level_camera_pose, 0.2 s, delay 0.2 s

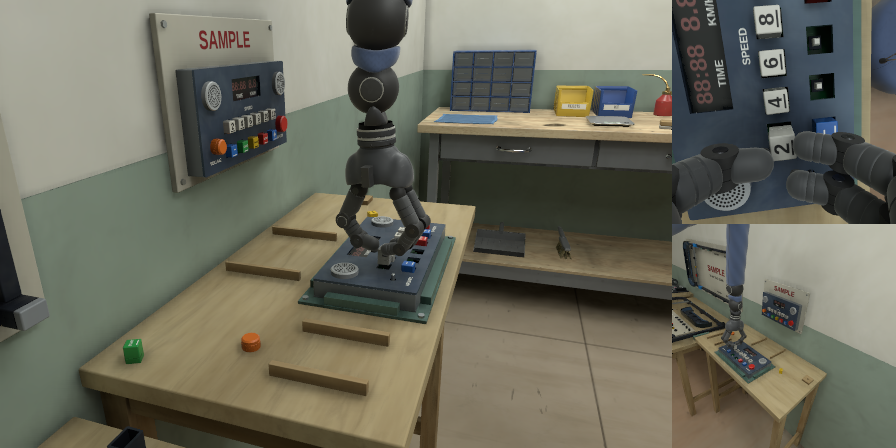R 73 331 780, 7 100 -2, 88 -7 -47, 11, tips 0 -19 159, 15 16 161, -15 13 159. Base. Camera 404, -1 34 94, 100 2 0
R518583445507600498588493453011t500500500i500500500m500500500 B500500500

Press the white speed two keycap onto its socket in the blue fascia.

R518584445507600498588493453000t500503498i500495498m500501500
